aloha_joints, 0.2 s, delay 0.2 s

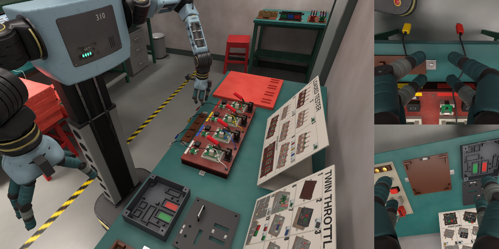R joints 79 79 -72 113 -89 97 123, 417 -358 339, 0 0 -100, 0 100 0, 112, tips 19 -66 131, 19 66 131, -19 66 131, -19 -66 131. L joints 59 92 -108 118 65 -49 -46, 255 406 72, -5 0 -100, -17 99 1, 28, tips 18 22 131, 19 -22 131, -19 -22 131, -19 22 131. Torso joints 838. Base. Camera 787 -400 707, -48 60 -64, 81 59 -5
[1.023, 1.610, -1.892, 2.053, 1.131, -0.856, -0.797, 0.25, 0.018, 0.022, 0.131, 0.019, -0.022, 0.131, -0.019, -0.022, 0.131, -0.019, 0.022, 0.131, 1.383, 1.383, -1.262, 1.967, -1.554, 1.699, 2.151, 1.00, 0.019, -0.066, 0.131, 0.019, 0.066, 0.131, -0.019, 0.066, 0.131, -0.019, -0.066, 0.131, 0.838, 0.000, 0.000, 0.000]

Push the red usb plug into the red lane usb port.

[0.988, 1.588, -1.917, 2.048, 1.101, -0.823, -0.762, 0.25, 0.018, 0.022, 0.131, 0.019, -0.022, 0.131, -0.019, -0.022, 0.131, -0.019, 0.022, 0.131, 1.383, 1.382, -1.262, 1.967, -1.554, 1.699, 2.151, 1.00, 0.019, -0.066, 0.131, 0.019, 0.066, 0.131, -0.019, 0.066, 0.131, -0.019, -0.066, 0.131, 0.838, 0.000, 0.000, 0.000]
